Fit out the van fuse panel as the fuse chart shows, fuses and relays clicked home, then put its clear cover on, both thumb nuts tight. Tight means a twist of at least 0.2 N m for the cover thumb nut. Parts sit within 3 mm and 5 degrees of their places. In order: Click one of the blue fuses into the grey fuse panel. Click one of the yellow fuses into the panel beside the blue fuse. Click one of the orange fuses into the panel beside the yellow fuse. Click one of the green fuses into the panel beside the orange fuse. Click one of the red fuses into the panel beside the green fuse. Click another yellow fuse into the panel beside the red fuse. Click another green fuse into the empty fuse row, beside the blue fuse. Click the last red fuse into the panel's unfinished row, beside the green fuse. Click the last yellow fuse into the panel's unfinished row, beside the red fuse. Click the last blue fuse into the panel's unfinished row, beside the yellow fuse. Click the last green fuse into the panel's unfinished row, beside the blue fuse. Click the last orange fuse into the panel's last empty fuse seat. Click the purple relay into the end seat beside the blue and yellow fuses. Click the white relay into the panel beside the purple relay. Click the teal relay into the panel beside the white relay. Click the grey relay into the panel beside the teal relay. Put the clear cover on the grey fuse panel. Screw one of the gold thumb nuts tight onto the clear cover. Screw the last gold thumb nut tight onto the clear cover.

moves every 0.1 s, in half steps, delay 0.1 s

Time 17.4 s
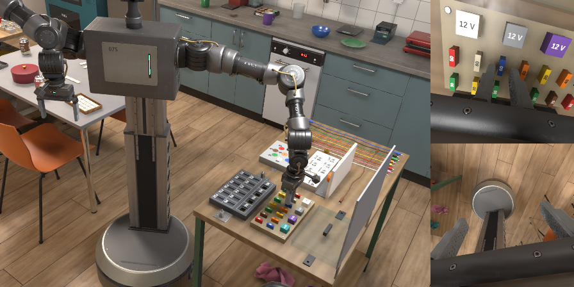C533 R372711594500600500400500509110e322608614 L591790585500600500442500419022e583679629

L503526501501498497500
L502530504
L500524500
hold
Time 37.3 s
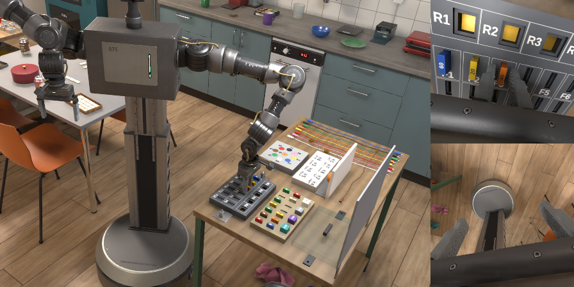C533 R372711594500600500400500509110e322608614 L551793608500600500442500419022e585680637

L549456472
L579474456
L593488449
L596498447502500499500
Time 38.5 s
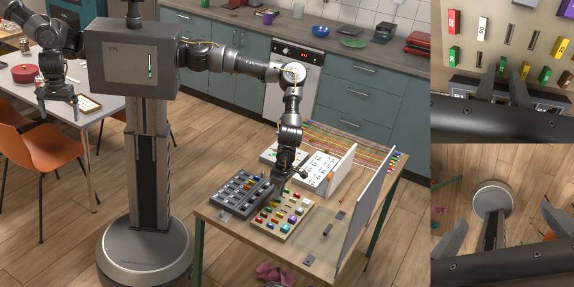C533 R372711594500600500400500509110e322608614 L581791592500600501442501419022e585679636

hold
hold
L502512499498500501500
L503526501
L503530501
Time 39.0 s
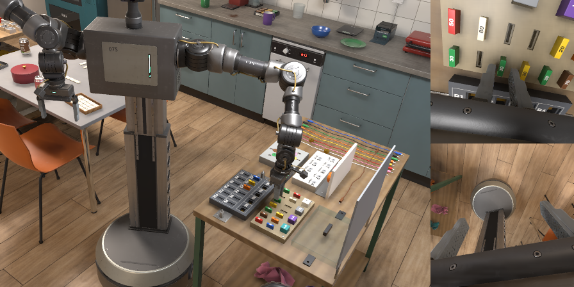C533 R372711594500600500400500509110e322608614 L581791592500600500442500419022e585679636

L500524500
hold
hold
L498500501
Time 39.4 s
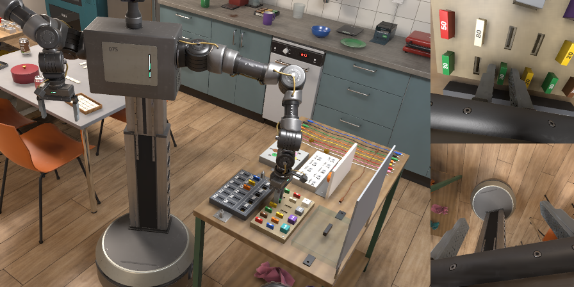C533 R372711594500600500400500509110e322608614 L581796592500600500442500419022e584681634

L498500501500500500478
hold
hold
hold
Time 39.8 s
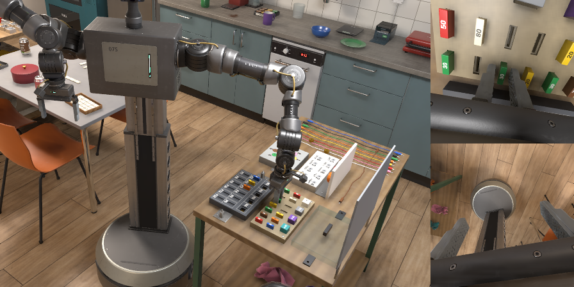C533 R372711594500600500400500509110e322608614 L581796592500600500442500419015e584681634

L500500500
hold
L501486502
L501464502
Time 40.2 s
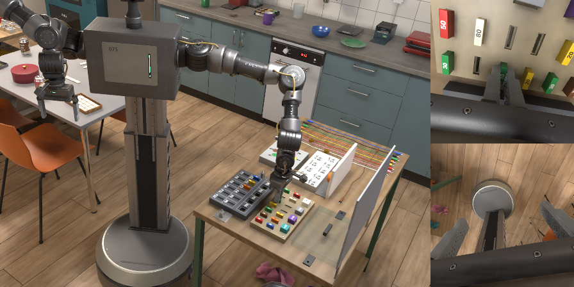C533 R372711594500600500400500509110e322608614 L581796592500600500442500419008e584680634

L488442504499500498500
L467432506498500496500
L440444516496500493500
L418468520494500492500
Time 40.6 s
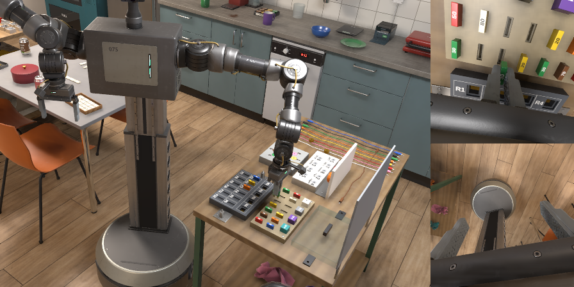C533 R372711594500600500400500509110e322608614 L576784594502600498442500419008e586676641

L404490523493500490500
L398498524493500490500
L398502524493500490500
L399506526494500492500
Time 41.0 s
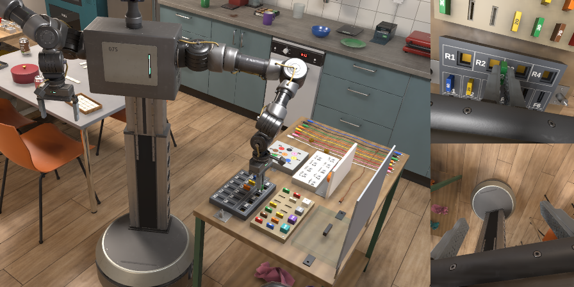C533 R372711594500600500400500509110e322608614 L557783598509599493442500419008e586678638

L416518521495500496500e479520439
L442534515e479524448
L473534505499500498500e485518463
L491522505
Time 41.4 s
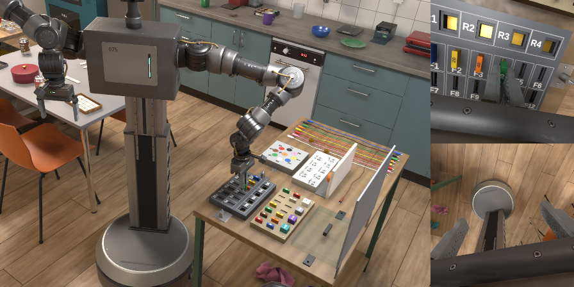C533 R372711594500600500400500509110e322608614 L545788601512599491442500419008e582682628

hold
hold
hold
L497510499
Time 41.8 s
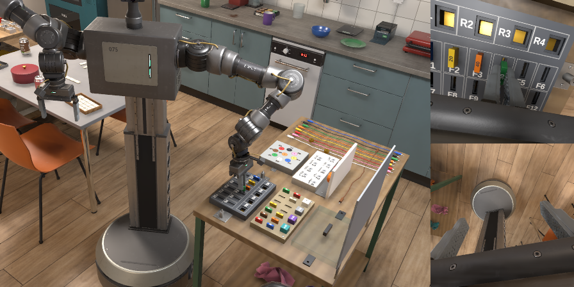C533 R372711594500600500400500509110e322608614 L545789601512599491442500419008e582682627

L496522497501500502500
L497520499504500503500
L498510501506500508500
L500506500510498515500
